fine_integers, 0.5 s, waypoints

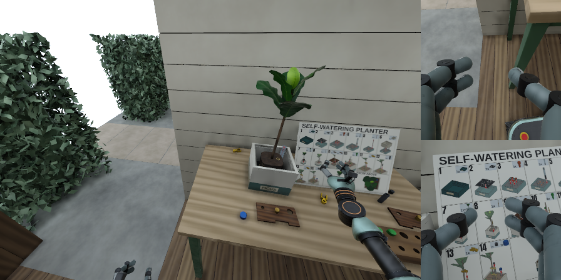R 643 -564 1017, 94 -33 8, -33 -94 -3, 32, tips 0 -25 145, 12 24 147, -12 24 146. L 307 243 844, 78 -6 -63, -17 -98 -11, 42, tips 0 30 146, 12 -29 147, -12 -29 146. Base. Head 0 35. Camera 139 -1 1504, 82 0 -57, 0 -100 0
64276,-56360,101704,19509,-3617,21341,3178,0,-2469,14508,1152,2425,14675,-1151,2413,14644,30708,24252,84431,-27945,3106,-13423,4177,0,2973,14563,1152,-2936,14666,-1151,-2892,14642,0,0,0,17,6078

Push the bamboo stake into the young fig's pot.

57780,-66270,99591,17444,-6830,18874,3177,0,-2476,14506,1151,2388,14601,-1152,2420,14639,30729,24276,84426,-27964,3092,-13430,4209,0,2999,14568,1152,-2974,14701,-1152,-2866,14634,-4,-11,1,22,6078
